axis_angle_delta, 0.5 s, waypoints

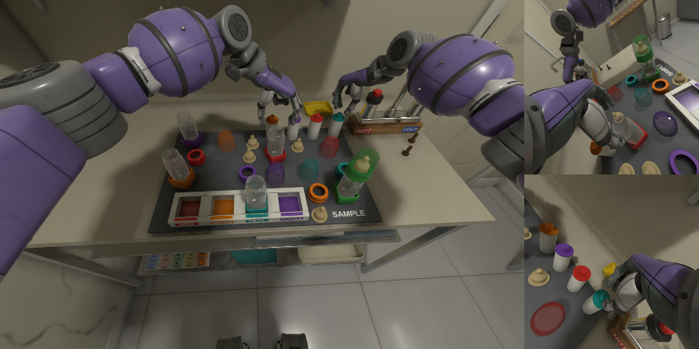R 699 -286 124, 0 0 -100, 92 39 0, 23, tips 15 28 124, 24 66 125, 6 66 125, -10 40 66. L 597 -66 162, 0 0 -100, -8 100 0, 62, tips 15 -8 124, 24 -85 126, 6 -85 125, -10 -40 66. Base. Head -3 53. Camera 167 -4 488, 61 -3 -80, -5 -100 0

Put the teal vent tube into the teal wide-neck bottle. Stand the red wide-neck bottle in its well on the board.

right position: 0.0 0.0 0.0; gripper: 2.3; thumb: 0.0 0.1 0.0; index: 0.0 0.0 0.0; middle: 0.0 -0.1 0.0; ring: 0.0 0.0 0.0
left position: 0.3 0.1 -1.4; rotation: 0.25 -0.85 -0.46 0.7; gripper: 6.3; thumb: 0.0 0.0 0.0; index: 0.0 0.0 0.0; middle: 0.0 0.0 0.0; ring: 0.0 0.0 0.0
base: 0.0 0.0 0.0
